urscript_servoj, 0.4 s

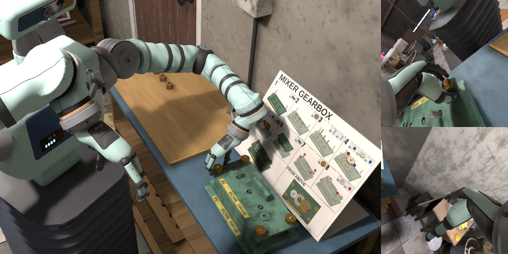R joints 126 70 -77 110 -118 107 -145, 431 -135 1312, 0 0 -100, 100 0 0, 81, tips 13 -10 103, 18 89 104, 3 90 105. L joints 22 68 -22 108 136 -100 -45, 353 296 935, 0 0 -100, 27 96 0, 39, tips 13 -13 104, 22 -65 106, 5 -65 105. Torso joints 295. Base. Camera 817 -455 1848, -46 60 -65, 80 60 0
servoj([2.2019, 1.2150, -1.3380, 1.9164, -2.0587, 1.8706, -2.5377]) # right
rq_move(0) # right
set_thumb([0.013, -0.010, 0.103]) # right
set_index([0.018, 0.089, 0.104]) # right
set_middle([0.003, 0.090, 0.105]) # right
servoj([0.3824, 1.1938, -0.3754, 1.8844, 2.3797, -1.7441, -0.7886]) # left
rq_move(131) # left
set_thumb([0.013, -0.013, 0.104]) # left
set_index([0.022, -0.065, 0.106]) # left
set_middle([0.005, -0.065, 0.105]) # left
set_torso([0.295])
set_base([0.000, 0.000, 0.0000])

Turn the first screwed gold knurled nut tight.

servoj([2.2030, 1.2156, -1.3375, 1.9183, -2.0587, 1.8715, -2.5366]) # right
servoj([0.3789, 1.1900, -0.3762, 1.8947, 2.3691, -1.7364, -0.7827]) # left
rq_move(132) # left
set_index([0.021, -0.064, 0.105]) # left
set_middle([0.005, -0.064, 0.105]) # left
